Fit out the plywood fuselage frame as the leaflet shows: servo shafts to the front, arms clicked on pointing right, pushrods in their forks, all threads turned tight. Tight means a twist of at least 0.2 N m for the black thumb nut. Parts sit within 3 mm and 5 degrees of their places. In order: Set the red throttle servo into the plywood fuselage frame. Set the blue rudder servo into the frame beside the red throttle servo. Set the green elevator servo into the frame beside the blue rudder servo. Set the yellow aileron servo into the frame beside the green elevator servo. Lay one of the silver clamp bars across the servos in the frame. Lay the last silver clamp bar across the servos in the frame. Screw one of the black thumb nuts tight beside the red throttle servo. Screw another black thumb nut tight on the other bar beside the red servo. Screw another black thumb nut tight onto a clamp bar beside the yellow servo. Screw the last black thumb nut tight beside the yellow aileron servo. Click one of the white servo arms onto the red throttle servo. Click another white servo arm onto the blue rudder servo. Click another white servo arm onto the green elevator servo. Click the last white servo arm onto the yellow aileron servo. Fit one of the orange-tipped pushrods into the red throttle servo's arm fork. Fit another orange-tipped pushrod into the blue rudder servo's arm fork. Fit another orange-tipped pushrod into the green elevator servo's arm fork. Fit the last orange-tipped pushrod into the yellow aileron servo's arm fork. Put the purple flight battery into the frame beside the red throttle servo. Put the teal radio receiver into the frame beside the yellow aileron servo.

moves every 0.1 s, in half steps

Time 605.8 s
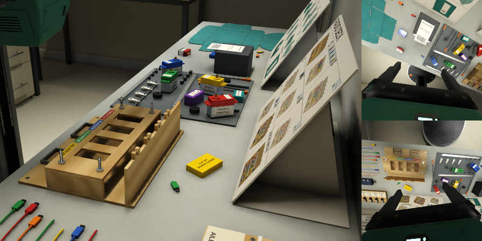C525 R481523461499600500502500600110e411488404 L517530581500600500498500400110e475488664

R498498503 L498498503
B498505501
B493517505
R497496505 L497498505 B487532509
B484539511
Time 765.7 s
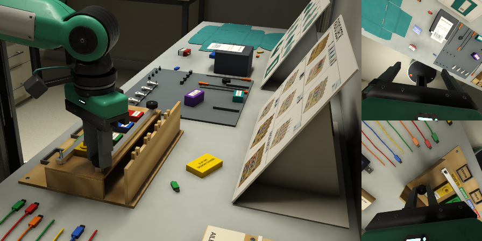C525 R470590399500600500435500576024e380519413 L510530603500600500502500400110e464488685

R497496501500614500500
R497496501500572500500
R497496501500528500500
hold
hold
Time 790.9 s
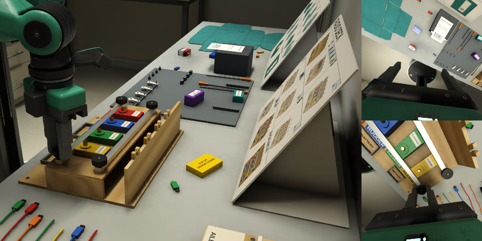C525 R452590404499600499568500427024e363515416 L510530603500600500502500400110e464488684

R499498502499620497500
R499498502499620497500
R501498503499622497500e503502499
R501498503498622499500
R501498503498622499500
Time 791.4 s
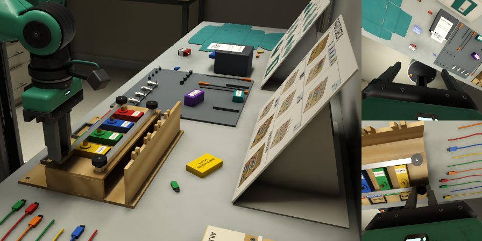C525 R452590404499600500467499406024e363515416 L509530603500600500502500400110e465488684

R501498503498620499500
R501498503498622499500e506502499
R502498501498622499500
R502498501498620499500
R500498500498620499500e506498499
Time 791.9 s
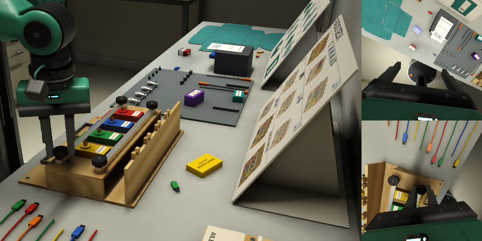C525 R452590405499600500401499487024e363513416 L509530603500600500502500400110e464488684

R500498500500620500500
R500498500500622500500e504506498
R500498500500622500500
R500498500500620500500
R500498500500620500500
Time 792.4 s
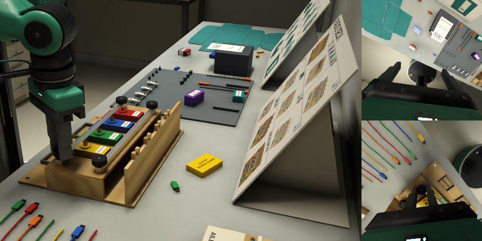C525 R453590404500600500443500582024e364513416 L510530603500600500502500400110e465488685

R500498500500606500510e503500499
R497496501500526500508
R497496501500436500500
R496496502500388500500
R496498502498380499500e501510498
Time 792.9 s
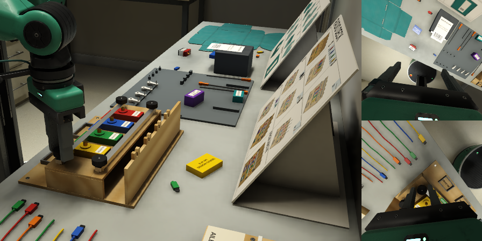C525 R453590404499600500426500567032e364512416 L510530603500600500501500400110e464488685

R497498501498380499500
R499496502500378500500
R499498502499380502500
R499498502499380502500e501506498
R498498503500380500500
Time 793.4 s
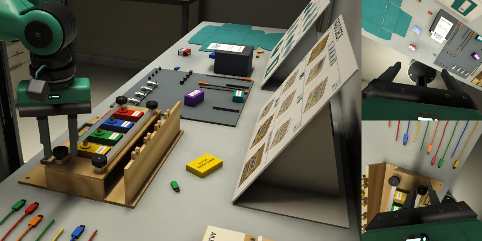C525 R453590404499600499406499465032e364514416 L510530603500600500502500400110e465488685

R498496503500378500500
R497496501500380500500e498506499
R499498502500380500500
R499498502500380500500
R497498501500380500500
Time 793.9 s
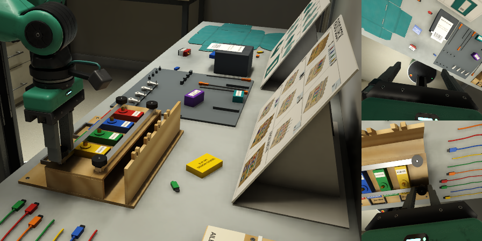C525 R453590404499600499488499401032e363514416 L510530603500600500502500400110e465488685

R497496501500380500500e503506499
R499496502500380500500
R499496502500378500500
R499498502500378500500e501504498
R498498503500380500500
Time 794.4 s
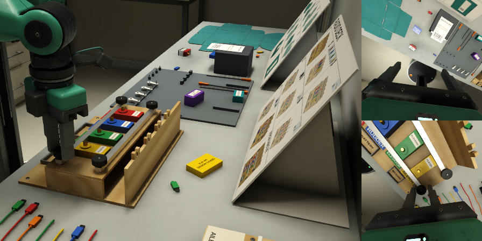C525 R453590404499600499582500443032e363515416 L510530603500600500501500400110e464488685

R498498503500380500500
R497498501500380500500e498508499
R497496501500380500500
R499496502498378499500
R499498502500378500500
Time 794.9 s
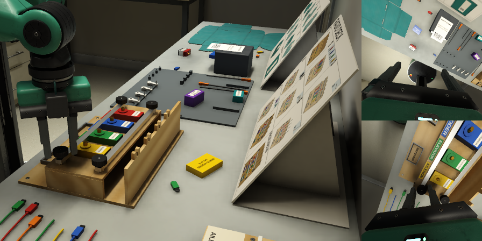C525 R453590404500600499588501547032e363516416 L510530603500600500502500400110e465488685

R499498502500378500500e506506499
R499498502499388502500
R497498501498430499500
R499496502500472500500
hold
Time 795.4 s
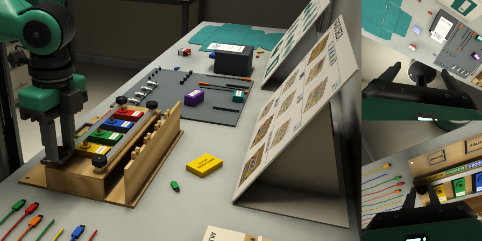C525 R453590404500600500541501591032e363516416 L509530603500600500501500400110e464488684

hold
R497498501500550500487
R496498502498598499500e503500499
R496498502498618499500
R498498503501620498500
